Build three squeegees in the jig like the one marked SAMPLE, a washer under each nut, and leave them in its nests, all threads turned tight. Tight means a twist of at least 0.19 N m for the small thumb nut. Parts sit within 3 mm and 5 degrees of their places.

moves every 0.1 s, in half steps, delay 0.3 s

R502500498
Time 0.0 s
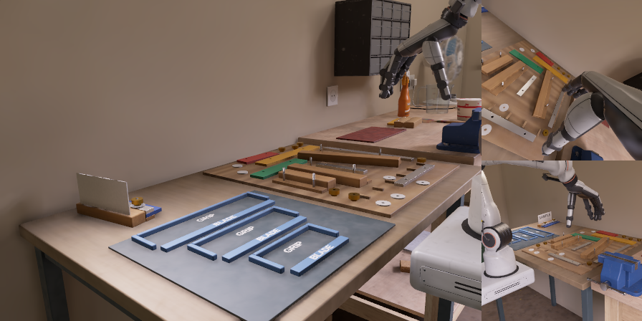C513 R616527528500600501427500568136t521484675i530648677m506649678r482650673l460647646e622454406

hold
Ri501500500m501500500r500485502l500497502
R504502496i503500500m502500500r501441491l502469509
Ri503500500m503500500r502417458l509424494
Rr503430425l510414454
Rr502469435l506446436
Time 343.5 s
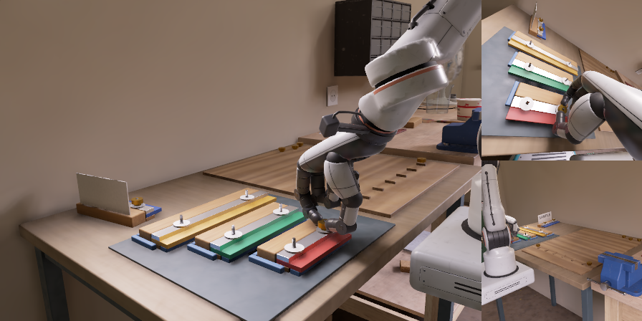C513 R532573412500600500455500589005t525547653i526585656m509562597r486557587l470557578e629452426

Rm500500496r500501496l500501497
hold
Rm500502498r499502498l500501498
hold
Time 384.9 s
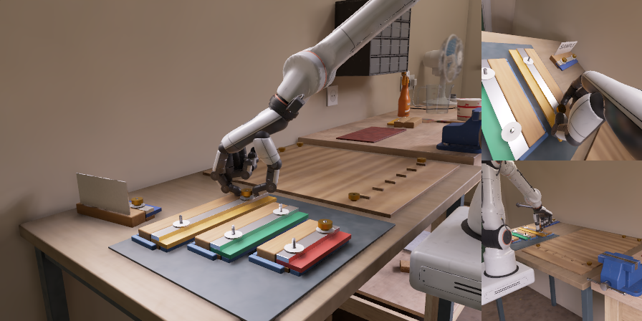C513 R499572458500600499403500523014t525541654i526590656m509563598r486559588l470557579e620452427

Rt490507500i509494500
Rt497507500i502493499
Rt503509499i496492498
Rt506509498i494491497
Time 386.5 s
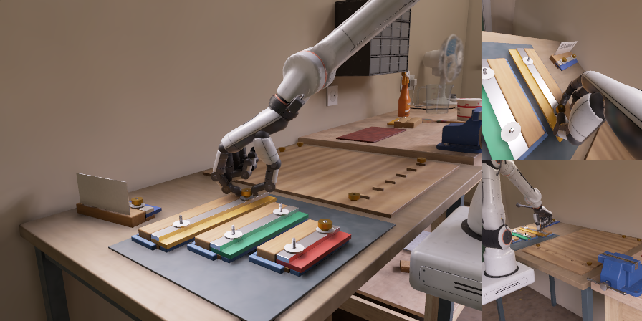C513 R499572458500600499403500523008t524545655i526585657m509563598r486559588l470557579e620452427

Rt496498500i504503500
Rt489501500i510499500
Rt485505500i514495500
Rt487507500i512494500
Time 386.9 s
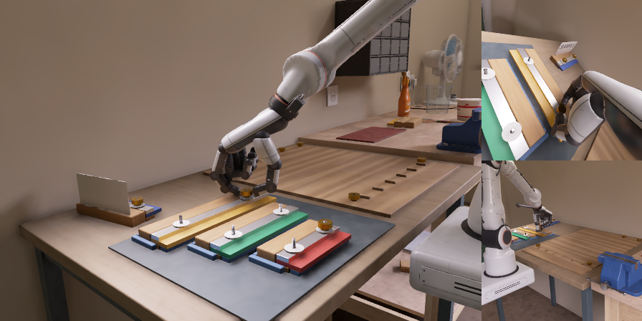C513 R499572458500600500403500523014t525541654i526590657m509563598r486559588l470557579e620452426

Rt494507499i505494499
Rt502508499i499493498
Rt506509498i495491497
Rt507506499i495493498
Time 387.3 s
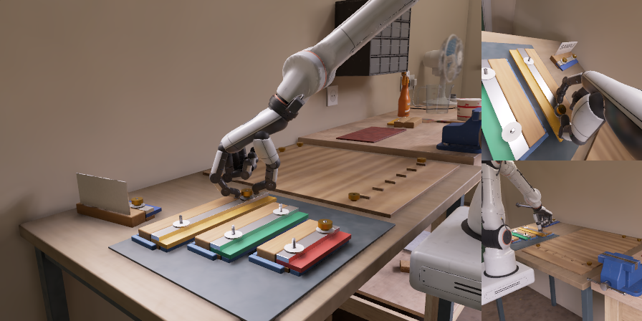C513 R499572458500600500403500523004t508548654i542584657m509563598r486559588l470557579e620452427

Rt507505499
Rt507504498i495496497
Rt508504498i495496497
Rt509504497i494496497
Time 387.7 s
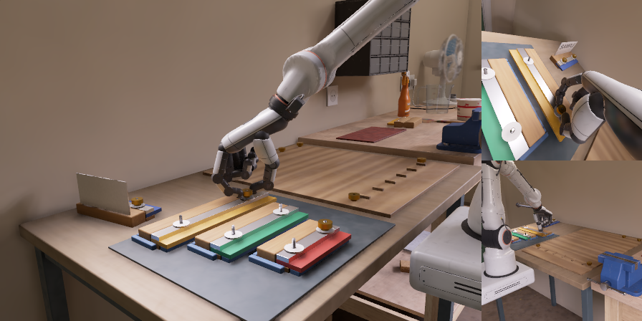C513 R499572458500600500403500523000t512550654i539580656m509563598r486559588l470557579e620452427

Rt510504497i494496497
Rt510505497i493496497
Rt509506497i494495497
Rt508507497i495495497
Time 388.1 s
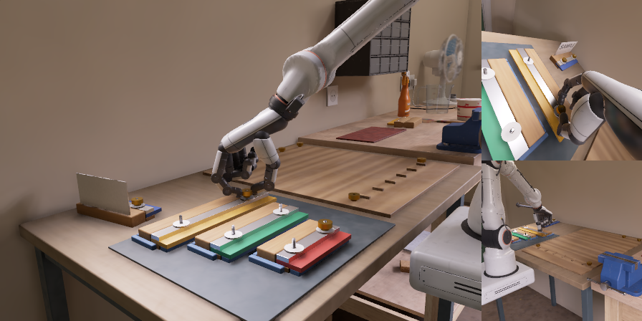C513 R499572458500600500403500523005t517547654i533583657m509563598r486559588l470557579e620452427

Rt504500500i497501500
Rt503497499i499504500
Rt501496499i500505500
Rt498497500i502504500
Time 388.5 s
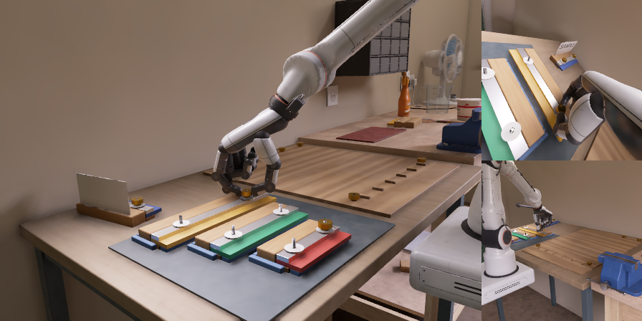C513 R499572458500600499403500523008t524545655i525585656m509563598r486559588l470557579e620452427

Rt492499500i508501500
Rt486503500i513497500
Rt486506500i514494500
Rt491507500i508493500
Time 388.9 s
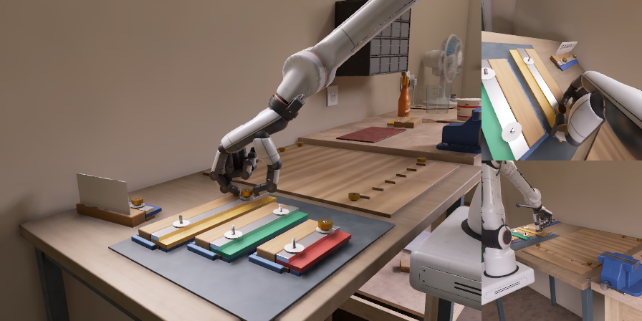C513 R499572458500600500403500523014t522541654i528590657m509563598r486559588l470557579e620452427

Rt499508499i501493499
Rt505509498i496492497
Rt506509498i494492497
Rt506505499
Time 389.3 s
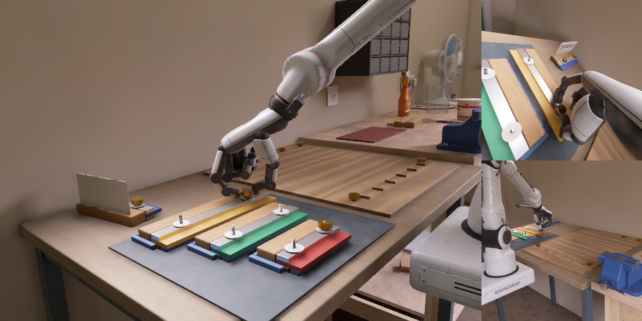C513 R499572458500600500403500523003t509549654i541582656m509563598r486559588l470557579e620452427

Rt507504499i496496498
Rt508503498i496496497
Rt509503497i495497497
Rt509504497i493497497
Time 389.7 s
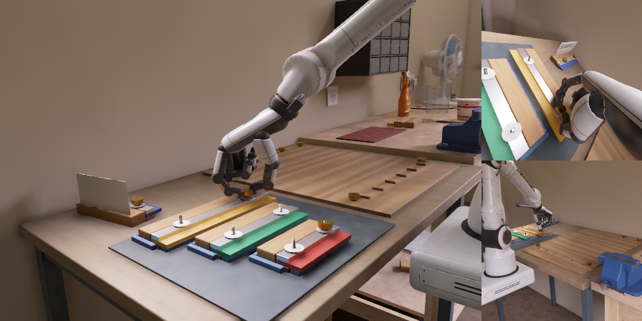C513 R499572458500600500403500523000t512551654i538580656m509563598r486559588l470557579e620452427

R502500496t510504497i493496497
Rt510505497i494496497
Rt509507497i495495497
Rt507508497
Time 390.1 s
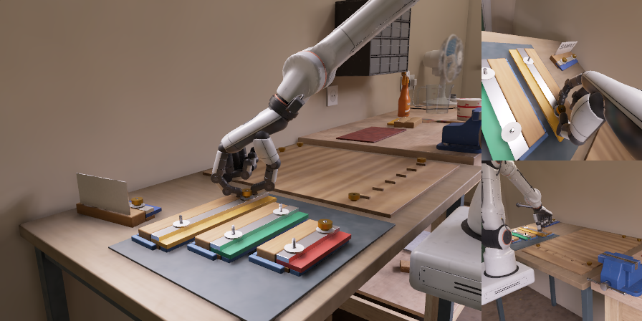C513 R499572458500600500403500523006t518547654i531583656m509563598r486559588l470557579e620452427

Rt503499500i498502500
Rt502496500i500505501
Rt501496499i501505500
Rt495498500i505503500
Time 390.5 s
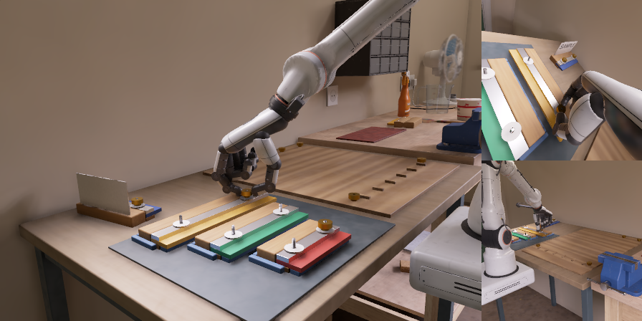C513 R499572458500600499403500523008t524545654i525585656m509563598r486559588l470557579e620452427

Rt488502500i511499500
Rt485506500i514495500
Rt488507500i510494500
Rt496507499i504493499
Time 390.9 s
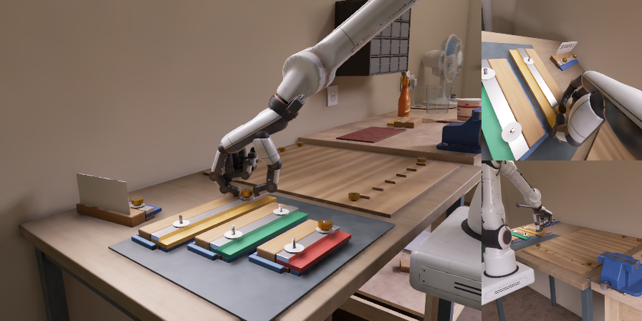C513 R499572458500600500403500523014t519542654i531589657m509563598r486559588l470557579e620452427

Rt503508499i498492498
Rt506509498i495491497
Rt506506499i495494498
Rt507505499
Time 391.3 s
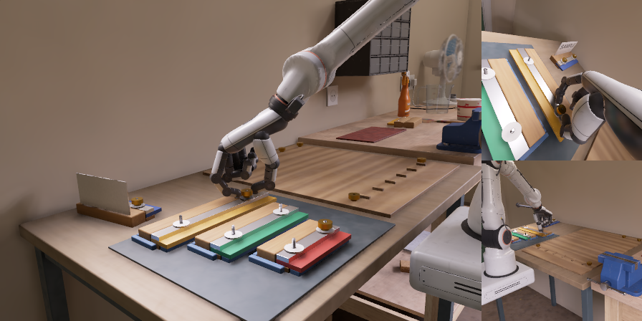C513 R499572458500600500403500523000t510550654i540581656m509563598r486559588l470557579e620452427

Rt507504498i495496498
Rt509503498i495497498
Rt510503497i494497497
Rt510504497i494497497
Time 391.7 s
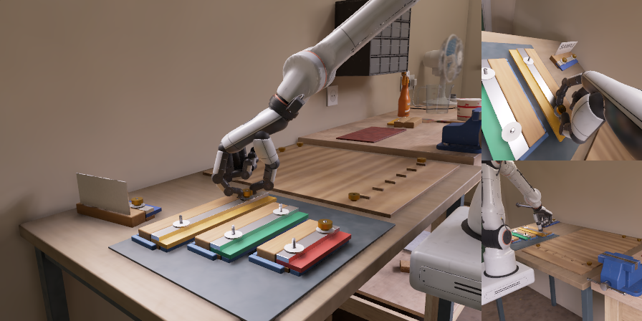C513 R499572458500600500403500523000t512550654i537580656m509563598r486559588l470557579e620452427

Rt510505497i494496497
Rt510507497i495495497
Ri496494497
Rt505500500i497501500
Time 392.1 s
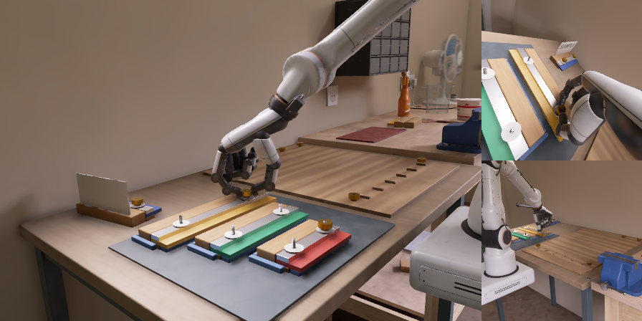C513 R499572458500600499403500523007t519546654i530584656m509563598r486559588l470557579e620452427

Rt503497499i499504500
Rt502496499i500505500
Rt498498499i504504500
Rt491501500i509500500
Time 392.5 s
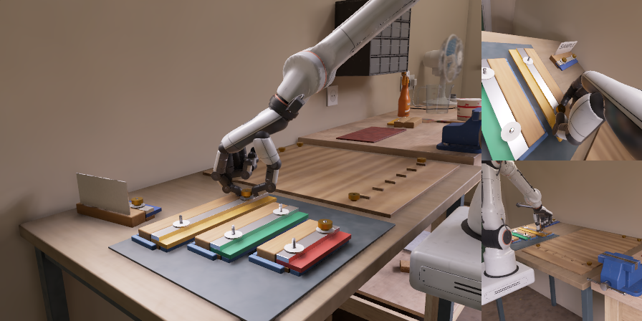C513 R499572458500600499403500523011t525543655i525587656m509563598r486559588l470557579e620452427

Rt485504500i513496500
Rt486507500i512494500
Rt492507500i506494500
Rt500508500i500493499
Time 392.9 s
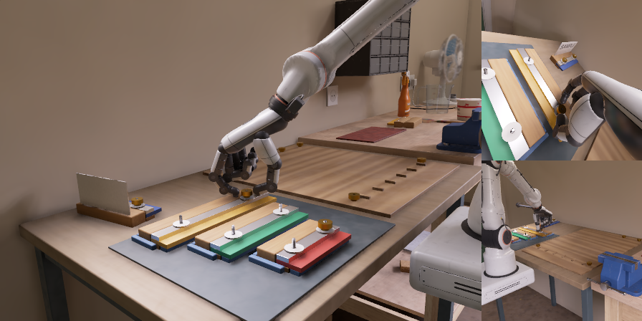C513 R499572458500600500403500523012t516543654i535588657m509563598r486559588l470557579e620452427

Rt505509499i495491498
Rt507508498i495492497
Rt507505498
Rt508504498i496495497
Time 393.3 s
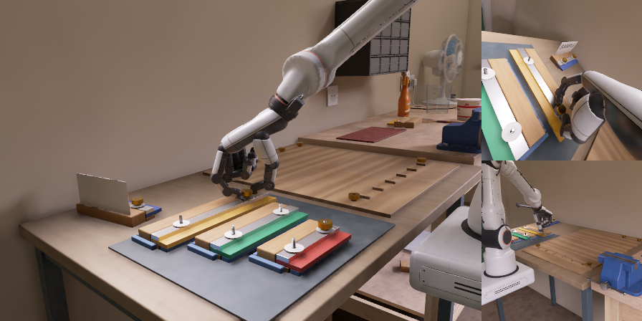C513 R499572458500600500403500523000t510551654i540580656m509563598r486559588l470557579e620452427

Rt508504498i495496497
Rt509504498i493497497
Rt510504497i493497497
Rt511505497i493496497
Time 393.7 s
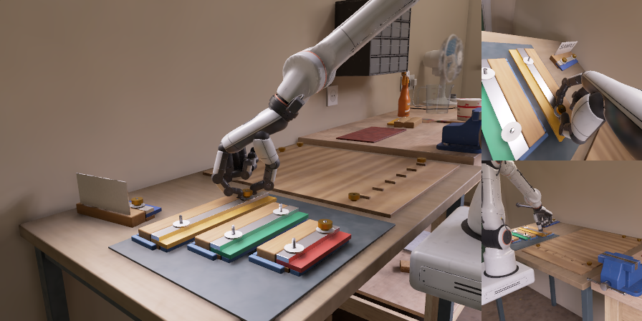C513 R499572458500600500403500523001t512549655i537581657m509563598r486559588l470557579e620452427

Rt511506497i495495497
Rt510507497i496494497
hold
Rt503498499i498503500
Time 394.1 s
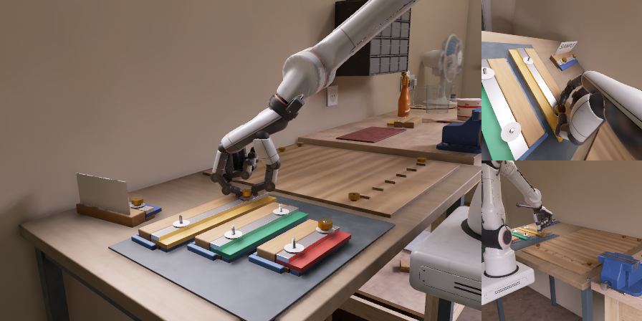C513 R499572458500600499403500523007t521546655i528585657m509563598r486559588l470557579e620452427

Rt501496499i499505500
Rt499496499i501505500
Rt494499500i507502500
Rt488503500i513498500
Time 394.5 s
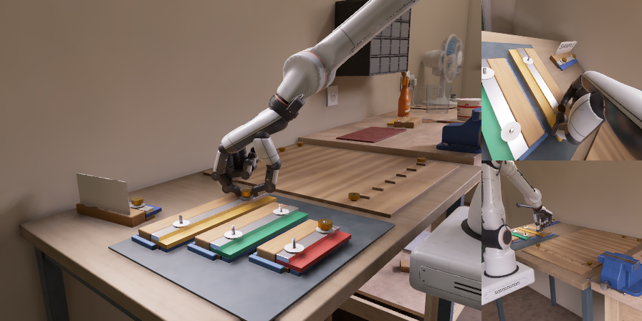C513 R499572458500600499403500523011t525543654i525588657m509563598r486559588l470557579e620452427

Rt485506500i514494500
Rt489507500i509493500
Rt497507500i502493499
Rt504508499i497492498
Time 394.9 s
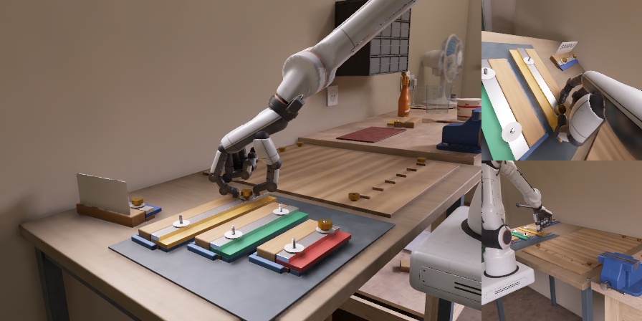C513 R499572458500600500403500523010t513544654i538587657m509563598r486559588l470557579e620452427

Rt507509498i495491497
Rt507506499i496494498
Rt507505498i496496497
Rt507504498i494496497
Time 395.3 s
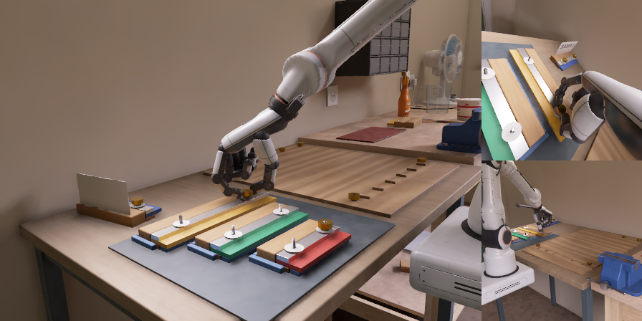C513 R499572458500600500403500523000t511551654i540579656m509563598r486559588l470557579e620452427

Rt509504497i494497497
Rt509504497i493497497
Rt510505497i494496497
Rt510505497i494495497
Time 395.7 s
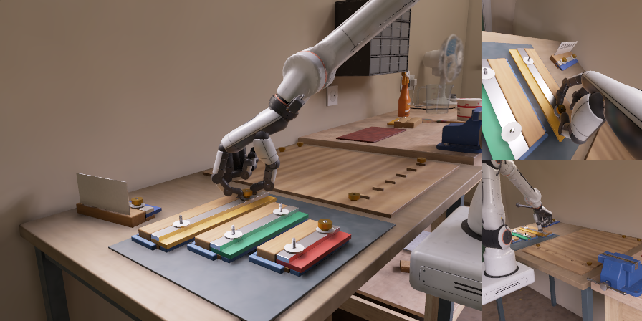C513 R499572458500600500403500523002t514549655i536582657m509563598r486559588l470557579e620452427

Rt509506497i495495497
Rt508507496
Rt504499499i498502500
Rt502496499i499505500
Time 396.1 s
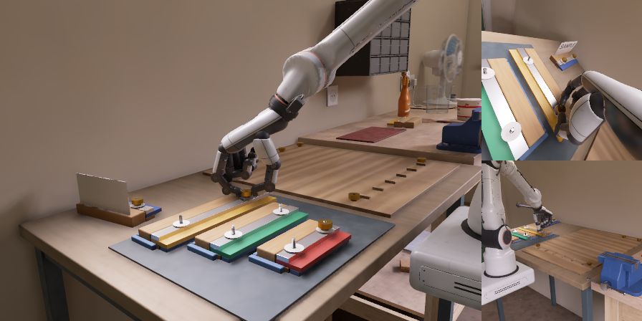C513 R499572458500600499403500523007t522546655i528584656m509563598r486559588l470557579e620452427

Rt501496500i500505500
Rt495497500i504503500
Rt489501500i510499500
Rt485505500i514495500
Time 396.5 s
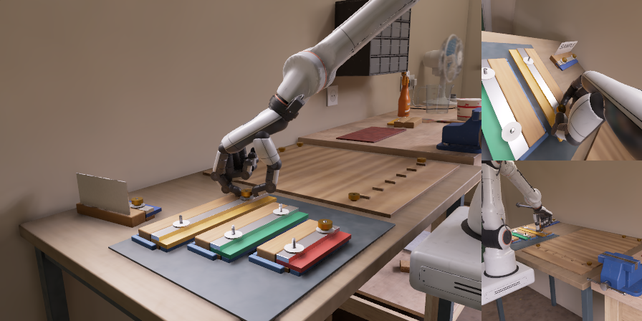C513 R499572458500600499403500523012t526543654i525588656m509563598r486559588l470557579e620452427

Rt487507500i511494500
Rt494507500i505494500
Rt502508499i499493498
Rt506509498i495491497
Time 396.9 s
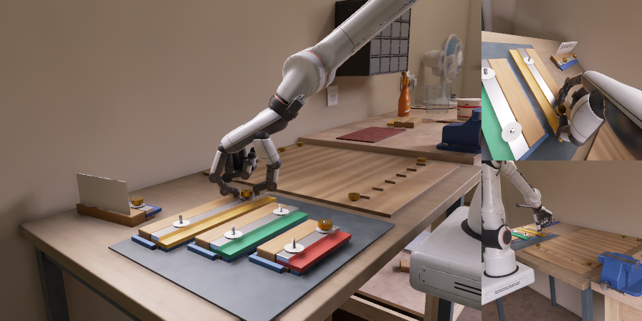C513 R499572458500600500403500523007t510546654i540585657m509563598r486559588l470557579e620452427

Rt507506499
Ri496495498
Rt507504498i496496498
Rt508503497i495497497
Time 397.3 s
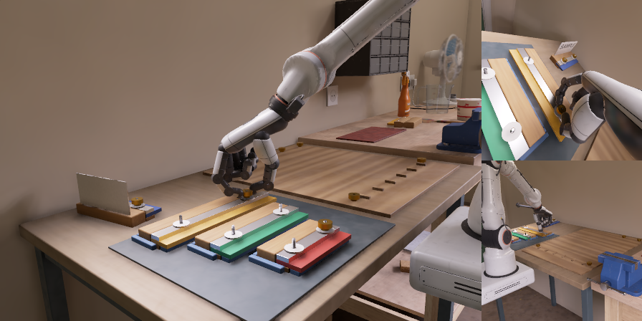C513 R499572458500600500403500523000t511551654i539579656m509563598r486559588l470557579e620452427

Rt509503497i493497497
Rt510504497i493497497
Rt510505497i494496497
Rt510506497i495495497
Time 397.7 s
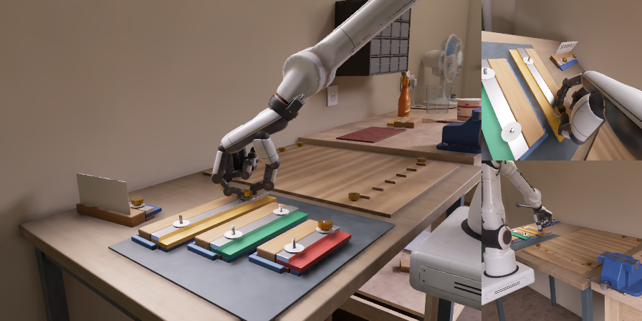C513 R499572458500600500403500523003t515548654i535582656m509563598r486559588l470557579e620452427

Rt509507497i496495497
Rt505500500i497501500
Rt503498499i499504500
Rt502496499i500505500
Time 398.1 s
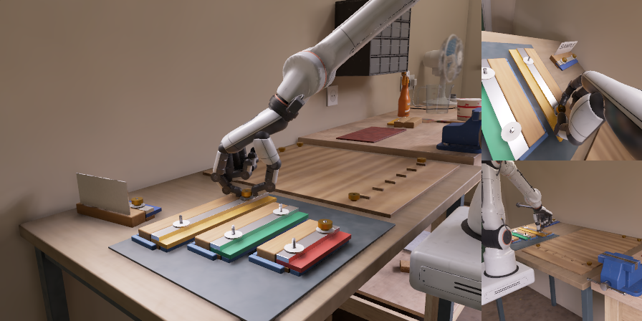C513 R499572458500600499403500523008t523545654i527584656m509563598r486559588l470557579e620452427

Rt498497499i502504500
Rt492499500i508501500
Rt486503500i513497500
Rt485507500i513494500
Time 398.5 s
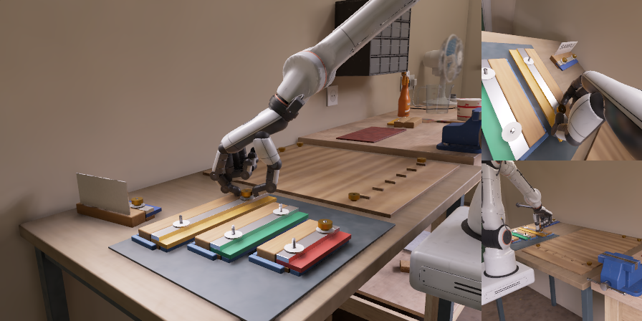C513 R499572458500600500403500523014t525541654i526590656m509563598r486559588l470557579e620452427

Rt491507500i507494500
Rt499508500i501493499
Rt505508499i496491498
Rt507509498i495491497
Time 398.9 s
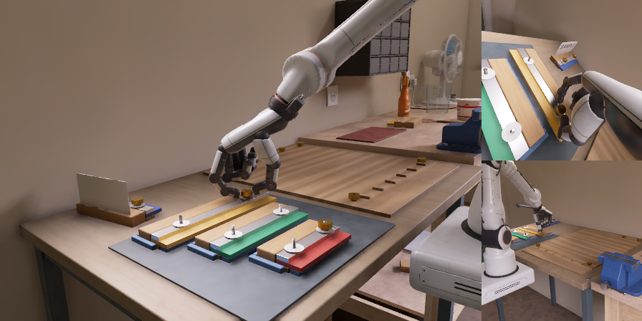C513 R499572458500600500403500523006t509547654i541585656m509563598r486559588l470557579e620452427

Rt507505499i496495498
Ri496496498
Rt508504498i495496498
Rt509503497i494497497
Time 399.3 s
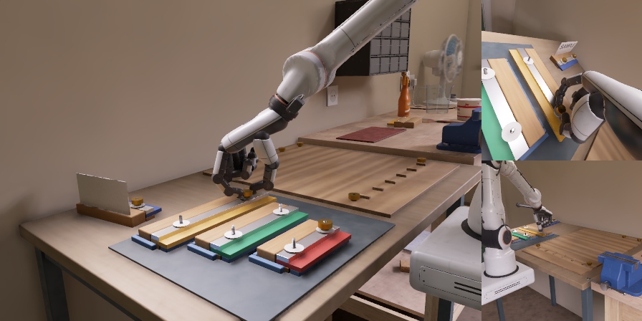C513 R499572458500600500403500523000t511551654i539579656m509563598r486559588l470557579e620452427

Rt510504497i494497497
Rt511505497i494496497
Rt510506497i494496497
Rt510507497i495495497
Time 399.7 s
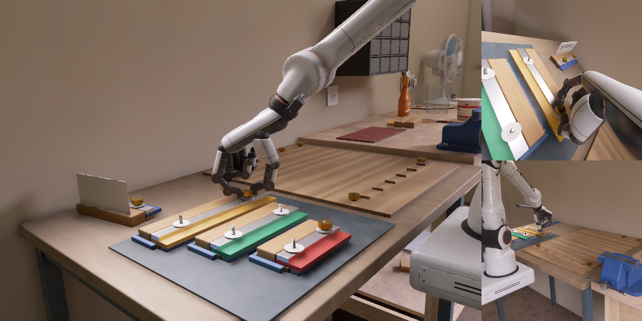C513 R499572458500600500403500523004t516547654i534583656m509563598r486559588l470557579e620452427

Ri497494497
Rt504499499i498502500
Rt502496499i499505500
Rt501496499i501505500
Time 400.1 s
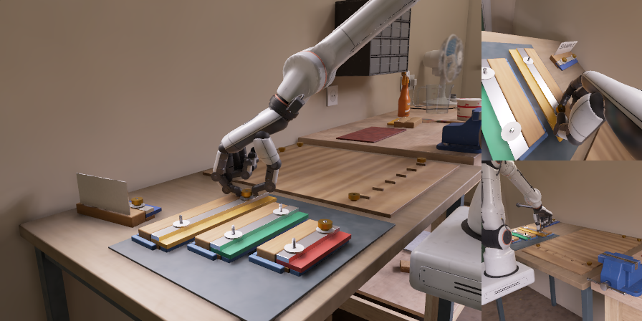C513 R499572458500600499403500523008t523545655i527585656m509563598r486559588l470557579e620452427

Rt495498500i505503500
Rt488502500i511498500
Rt485506500i514495500
Rt488508500i510493500
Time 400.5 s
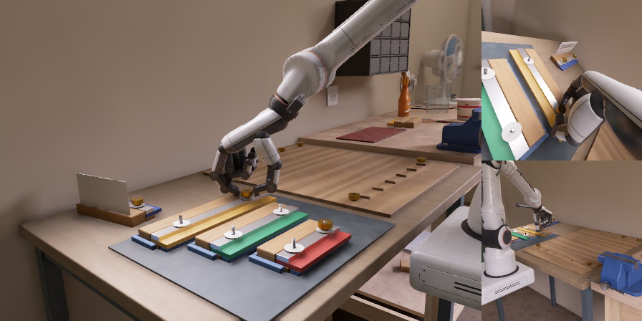C513 R499572458500600500403500523015t524541654i527590656m509563598r486559588l470557579e620452427

Rt496507499i504493499
Rt503508499i498492498
Rt507509498i495492497
Rt507506499i495494498
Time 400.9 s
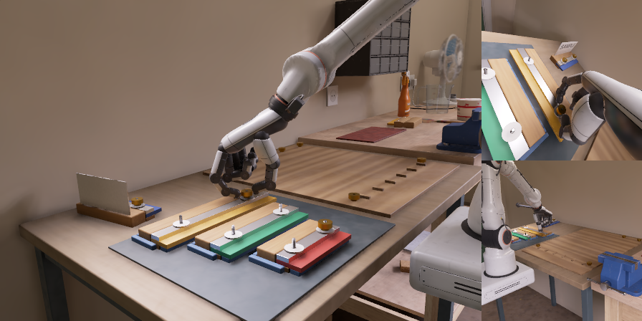C513 R499572458500600500403500523003t508549654i541583656m509563598r486559588l470557579e620452427

Rt507505499
Rt507504498i495496497
Rt508504498i494496497
Rt510504498i494496497
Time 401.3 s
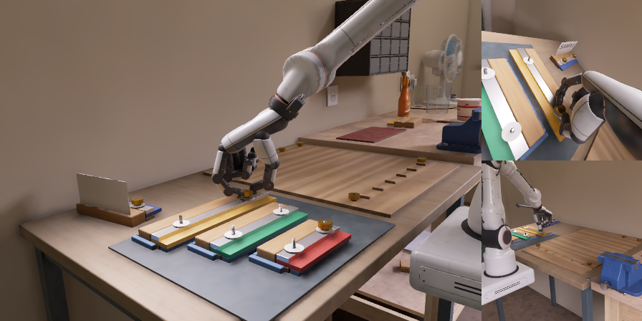C513 R499572458500600500403500523000t511551654i538580656m509563598r486559588l470557579e620452427

Rt511504497i494496497
Rt511505497i494495497
Rt510506497i494494497
Rt508507497i496494497
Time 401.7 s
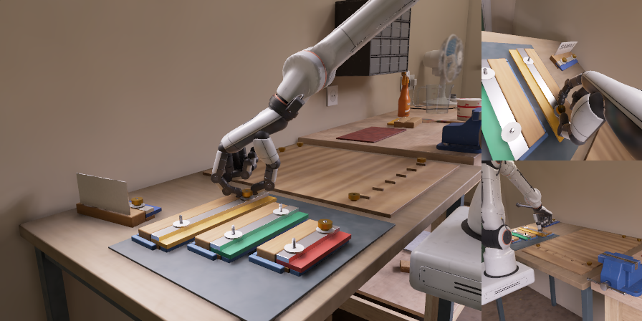C513 R499572458500600500403500523006t516547655i533584657m509563598r486559588l470557579e620452427

Rt504500499i498501499
Rt502497499i499504499
Rt501496500i500505500
Rt498497500i504503500
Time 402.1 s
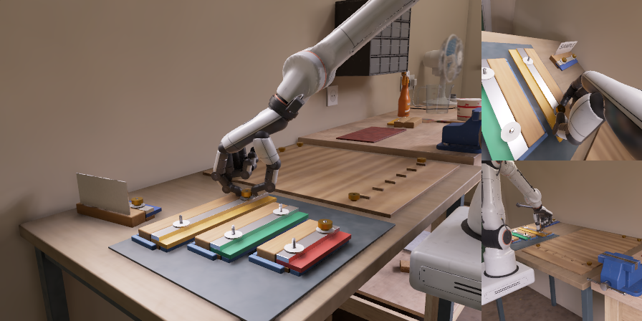C513 R499572458500600499403500523008t524545655i525585657m509563598r486559588l470557579e620452427

Rt491500500i509500500
Rt486504500i514496500
Rt486507500i512494500
Rt492507500i506494500
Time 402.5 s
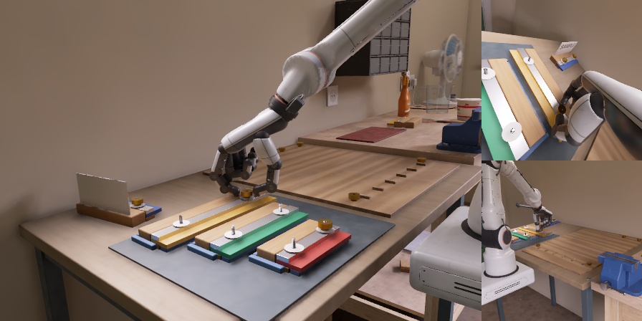C513 R499572458500600500403500523014t522541654i530590656m509563598r486559588l470557579e620452427

Rt500508499i500493499
Rt505509498i495491498
Rt507508498i495492497
Rt507505499i496495498
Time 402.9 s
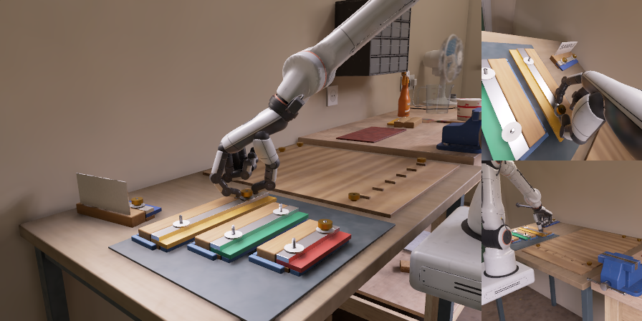C513 R499572458500600500403500523002t509549654i541582656m509563598r486559588l470557579e620452427

Rt507504498i495496497
Rt508503498
Rt509504497i494496497
Rt510504497i494496497
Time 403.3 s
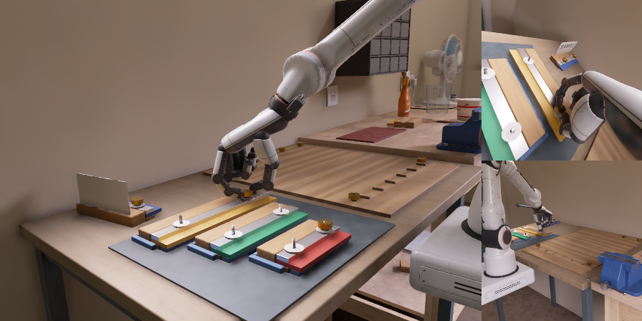C513 R499572458500600500403500523000t512550655i538580656m509563598r486559588l470557579e620452427

Rt510505497i493496497
Rt509506497i494495497
Rt509507497i496495497
Ri498494497
